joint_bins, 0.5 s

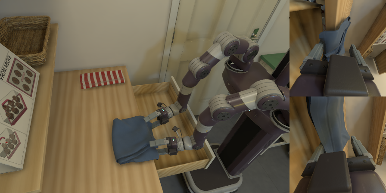R joints -9 70 54 55 -5 -76 -90, 578 -91 865, 95 23 -21, 21 5 98, 84. L joints -17 81 31 69 8 -78 90, 585 58 855, 96 -16 -22, 22 -4 97, 84. Torso joints 820. Base. Camera 813 518 1755, -22 -66 -72, -97 24 7

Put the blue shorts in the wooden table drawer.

127 125 130 131 129 127 128 215 127 125 130 131 129 126 128 217 128 128 128 128
